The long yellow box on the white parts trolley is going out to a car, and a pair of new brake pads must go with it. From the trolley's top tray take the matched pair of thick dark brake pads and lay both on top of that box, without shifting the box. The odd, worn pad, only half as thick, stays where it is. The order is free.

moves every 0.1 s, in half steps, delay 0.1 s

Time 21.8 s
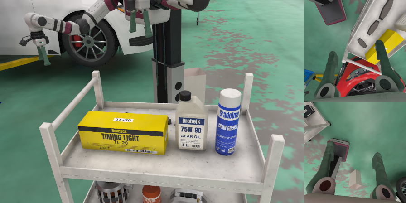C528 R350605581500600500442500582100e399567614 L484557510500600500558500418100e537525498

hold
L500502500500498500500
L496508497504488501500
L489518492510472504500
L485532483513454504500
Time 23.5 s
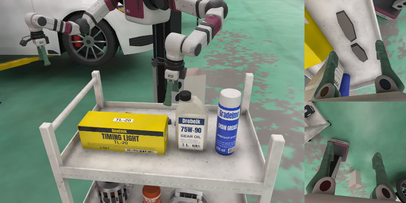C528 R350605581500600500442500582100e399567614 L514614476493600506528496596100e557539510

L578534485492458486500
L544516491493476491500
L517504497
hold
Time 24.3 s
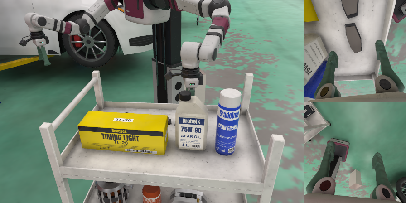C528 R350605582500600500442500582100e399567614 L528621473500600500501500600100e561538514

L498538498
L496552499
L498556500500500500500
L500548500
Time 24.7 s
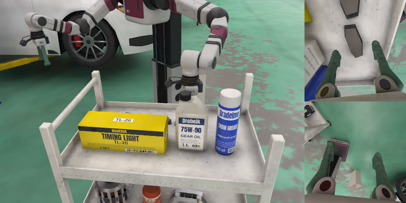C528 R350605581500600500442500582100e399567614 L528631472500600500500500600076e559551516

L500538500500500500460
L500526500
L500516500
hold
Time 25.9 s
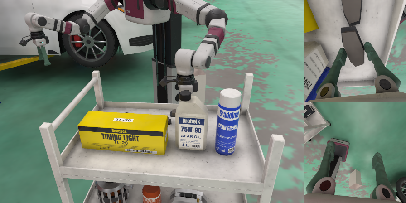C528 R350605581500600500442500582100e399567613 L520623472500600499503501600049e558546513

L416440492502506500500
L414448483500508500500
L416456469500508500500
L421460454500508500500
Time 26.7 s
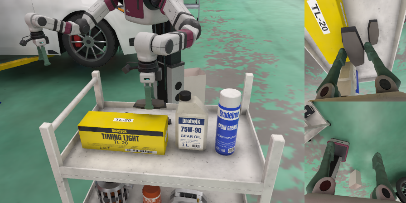C528 R350605581500600500442500582100e399567614 L489606455500600501514499599049e531554500

L472492438496508499500
L482496452
L491496468496504499500
L495496481
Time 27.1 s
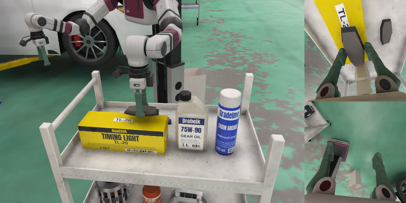C528 R350605581500600500442500582100e399567614 L483606442500600500519499598049e511549495

hold
hold
hold
hold
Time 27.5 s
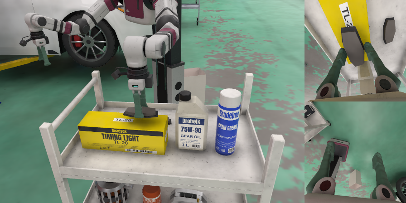C528 R350605581500600500442500582100e399567614 L483606441501600500519500598049e510548495

hold
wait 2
L502510500
L502524500502500502500
L502526502
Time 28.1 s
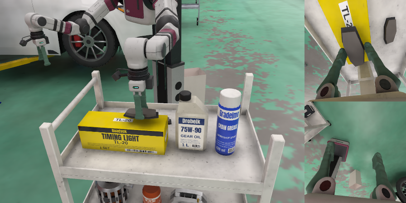C528 R350605581500600500442500582100e399567614 L483609441500600500519500598049e509548495

L500522502
L500516502
L500510500500500500527
hold
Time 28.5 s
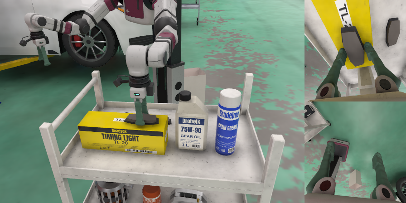C528 R350605581500600500442500582100e399567614 L483613441499600501519500598049e507549495

L500498502
hold
hold
hold
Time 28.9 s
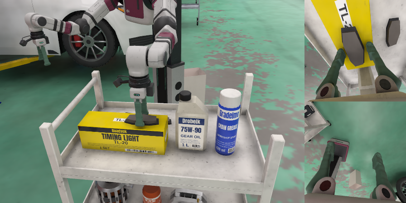C528 R350605581500600500442500582100e399567614 L483613441499600500519500598066e507549495

hold
hold
hold
hold
L501486504
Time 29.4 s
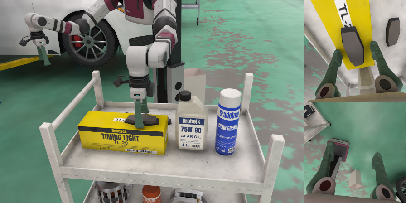C528 R350605581500600500442500582100e399567614 L483613441499600500519500598076e507549495

L505472509
L511464518
L515464529500500502500
L521468542501500504500
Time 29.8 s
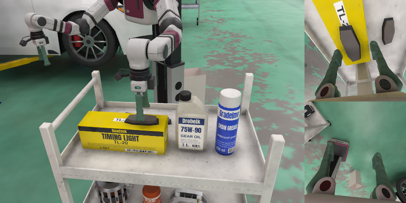C528 R350605581500600500442500582100e399567614 L485607444499600500519500598076e513550495

L527478555503500507500
L531496568503500507500
L534512577503498509500
L534530577504498511500
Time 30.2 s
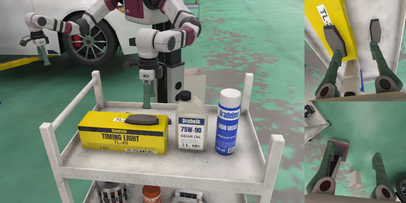C528 R350605581500600500442500582100e399567614 L491605459495600500519501598076e536551501

L532544574504500511500
L527554566504500511500
L523556557504498511500
L517548541504498511500
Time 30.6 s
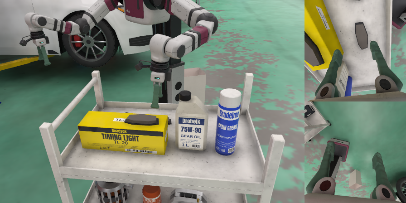C528 R350605582500600500442500582100e399567614 L497614472488599501518501598076e548550507

L511534528503498509500
L506518515
hold
hold
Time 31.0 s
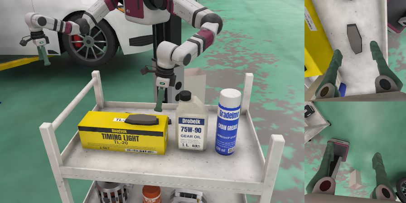C528 R350605581500600500442500582100e399567614 L499620477483599502517500599076e554552511

hold
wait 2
L500502498
hold
L500500500
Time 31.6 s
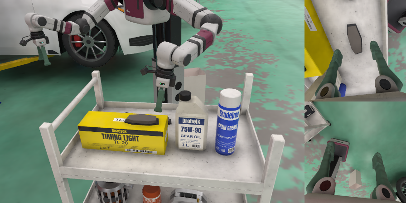C528 R350605581500600500442500582100e399567614 L499621477483599503517500599076e553553511

hold
hold
L496518501
L491538503
L489552502
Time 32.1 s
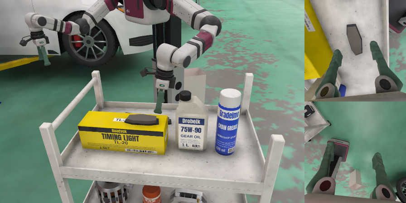C528 R350605582500600500442500582100e399567614 L498625477483599503517500599076e552557512

L489556502500502502500
L489548502
L493536503500500500460
L495524503
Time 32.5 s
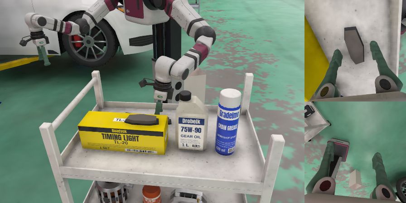C528 R350605581500600500442500582100e399567614 L496635478483598503518500598076e549564514

L498516502
hold
hold
hold
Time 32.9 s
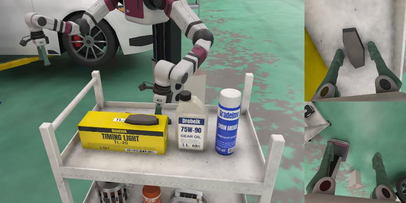C528 R350605581500600500442500582100e399567614 L496638478483598503518500598060e547568515

L500500500
hold
hold
L498482500500500500490
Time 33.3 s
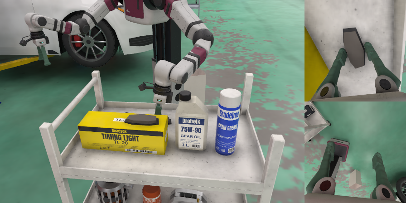C528 R350605581500600500442500582100e399567614 L496638478483598503518500598049e547568515

L492460497500498500490
L480438488500492500490
L465422482500486500500
L450414473500480500500
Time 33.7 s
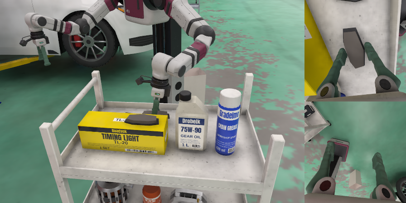C528 R350605581500600500442500582100e399567614 L492626475483598502512500599049e547561511

L441416466500476500500
L434422460500476500500
L429430453500476500500
L423440450500476500500
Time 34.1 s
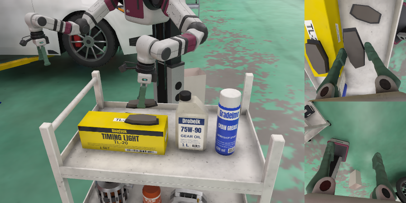C528 R350605581500600500442500582100e399567614 L477609466483599500493499600049e534558503

L420452446498478500500
L415472441498478502500
L412490442498478502500
L425504451496480499500
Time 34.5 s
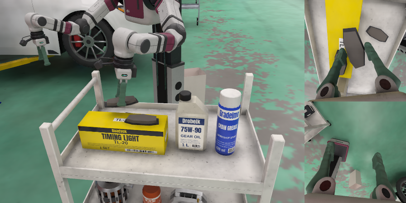C528 R350605581500600500442500582100e399567614 L459602453483599497476498597049e510556497

L440510461496484499500
L460510473498490502500
L478508484498496502500
L493504495
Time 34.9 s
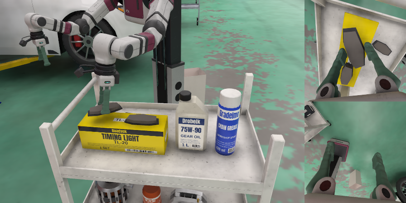C528 R350605581500600500442500582100e399567614 L450605447483599496468499595049e497552497

R502498502
L502498500498500500500
hold
L500500500
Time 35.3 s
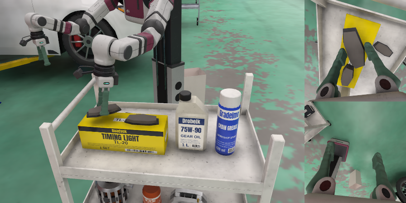C528 R350605581500600500442500582100e399567614 L449605447484598494468500595049e495551497

L502512500
L502524502
L502526502500498500500
L502522500
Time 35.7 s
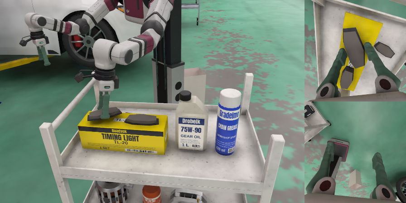C528 R350605581500600500442500582100e399567614 L449610447484598495467500595049e495553498

L502514500
L500510502498500500527
hold
hold
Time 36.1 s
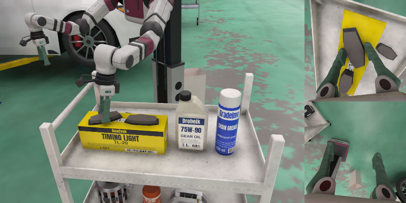C528 R350605582500600500442500582100e399567614 L449613447484598494467501594049e494554498

hold
hold
hold
hold
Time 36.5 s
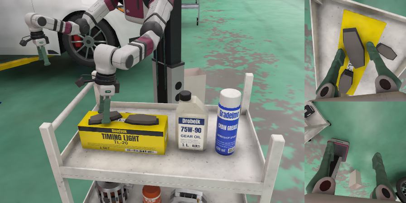C528 R350605582500600500442500582100e399567614 L449613447484598494467501594068e494554498

hold
hold
hold
L506478501
L511452504
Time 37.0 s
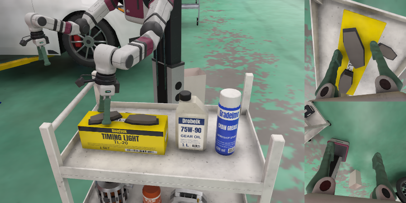C528 R350605582500600500442500582100e399567614 L449612447484598494467501594076e495554498

L528434515
L547428524
L563434533
L571446536
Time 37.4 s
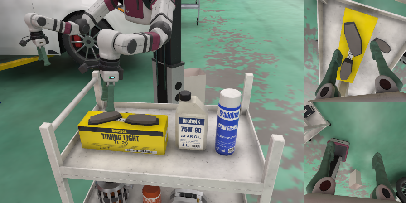C528 R350605582500600500442500582100e399567614 L455600450484598493467501594076e505554497

L563462533
L548476526
L526488515
L507496505
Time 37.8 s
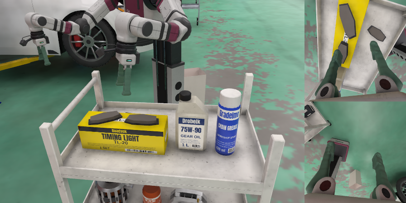C528 R350605581500600500442500582100e399567614 L469591457484598493467502594076e522551497

hold
hold
hold
hold
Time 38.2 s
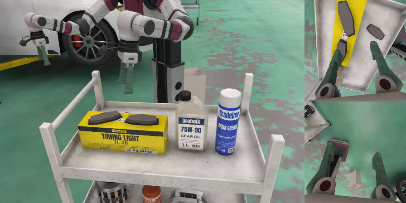C528 R350605582500600500442500582100e399567614 L469590457484598494467501594076e523550497

hold
L500500500
hold
hold
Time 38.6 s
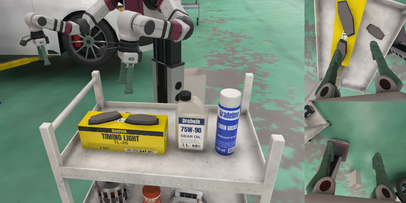C528 R350605582500600500442500582100e399567614 L469590457484598494467501594076e523550497

hold
hold
hold
hold
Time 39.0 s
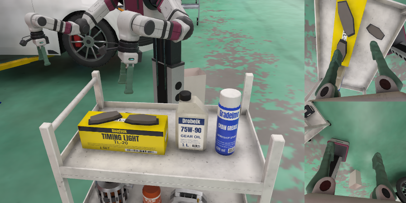C528 R350605582500600500442500582100e399567614 L469590457484598494467501594076e523550497

hold
hold
hold
hold
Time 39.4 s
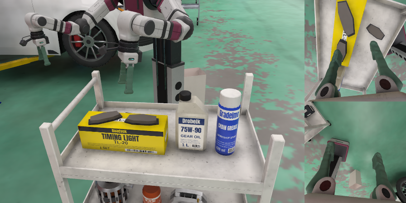C528 R350605582500600500442500582100e399567614 L469590457484598494467501594076e523550497

done
